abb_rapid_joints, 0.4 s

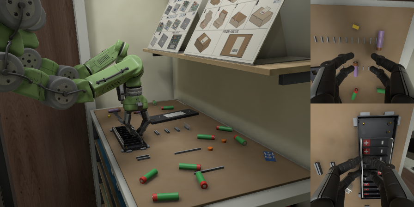R joints -27 -22 71 54 133 130 -19, 430 -18 896, 0 0 -100, -100 0 0, 3, tips 18 -9 146, 18 10 146, -18 10 146, -18 -9 145. L joints 21 -12 60 66 117 151 6, 464 344 945, 0 0 -100, 0 100 0, 40, tips 18 28 147, 18 -27 147, -18 -27 147, -18 28 147. Torso joints 768. Base. Camera 184 -1042 1279, 29 92 -25, 95 -32 -5
T_ROB_R: MoveAbsJ [-27.3,-22.0,70.9,54.1,133.2,129.6,-19.2], vmax, fine, tool0;
T_ROB_R: g_MoveTo 3.3;
T_ROB_R: Set_thumb [18.4,-9.4,145.9];
T_ROB_R: Set_index [18.4,9.9,146.2];
T_ROB_R: Set_middle [-18.4,9.7,146.2];
T_ROB_R: Set_ring [-18.4,-9.2,145.2];
T_ROB_L: MoveAbsJ [20.9,-11.7,60.1,66.0,116.8,151.5,6.0], vmax, fine, tool0;
T_ROB_L: g_MoveTo 39.6;
T_ROB_L: Set_thumb [18.4,28.1,146.8];
T_ROB_L: Set_index [18.4,-27.4,146.7];
T_ROB_L: Set_middle [-18.4,-27.4,146.7];
T_ROB_L: Set_ring [-18.4,28.0,146.5];
Set_torso [768.0];
Set_base [0.0,0.0,0.0];

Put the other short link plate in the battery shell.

T_ROB_R: MoveAbsJ [-27.3,-21.8,71.5,53.8,132.7,130.4,-19.7], vmax, fine, tool0;
T_ROB_R: g_MoveTo 11.3;
T_ROB_R: Set_thumb [18.3,-14.6,146.3];
T_ROB_R: Set_index [18.4,14.6,146.5];
T_ROB_R: Set_middle [-18.4,14.8,146.6];
T_ROB_R: Set_ring [-18.4,-14.8,146.7];
T_ROB_L: g_MoveTo 40.4;
T_ROB_L: Set_thumb [18.4,28.3,146.8];
T_ROB_L: Set_index [18.4,-28.4,146.6];
T_ROB_L: Set_middle [-18.4,-28.4,146.6];
T_ROB_L: Set_ring [-18.4,28.4,146.6];
Set_base [-0.2,0.0,0.0];
